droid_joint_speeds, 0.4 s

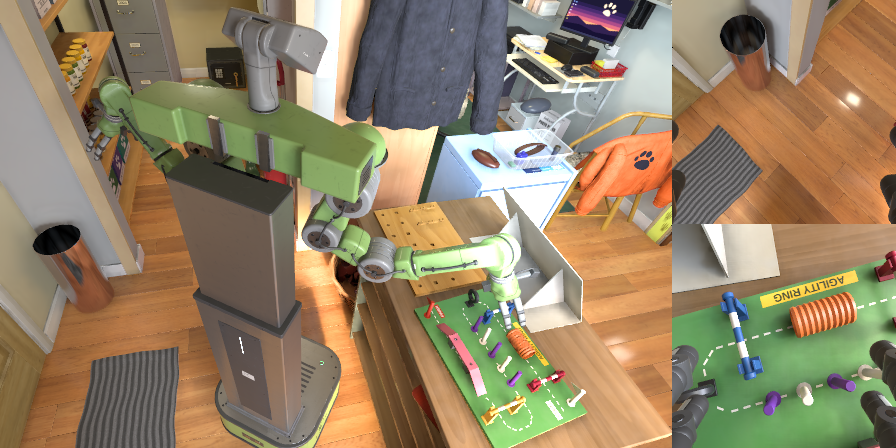R joints 81 -22 74 71 146 122 -150, 189 -651 183, 21 -37 -91, -87 -49 0, 110, tips 18 -62 150, 18 63 151, -18 61 151, -18 -61 151. L joints 84 -14 85 68 128 140 -147, 138 679 314, 8 49 -87, 99 -17 0, 126, tips 18 74 147, 18 -74 147, -18 -74 147, -18 74 147. Torso joints 744. Base. Camera -605 -420 1093, 67 25 -70, 41 -91 6

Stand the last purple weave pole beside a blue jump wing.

[0.14, 0.70, 0.11, -0.63, -0.14, 0.32, -0.29, 0.00, 0.000, -0.005, -0.002, 0.000, 0.000, 0.000, 0.000, 0.000, 0.000, 0.000, 0.000, 0.000, 0.00, 0.01, -0.01, -0.01, 0.00, 0.00, 0.00, 0.00, 0.000, 0.000, 0.000, 0.000, 0.000, 0.000, 0.000, 0.000, 0.000, 0.000, 0.000, 0.000, 0.000, 0.000, 0.000, 0.000]
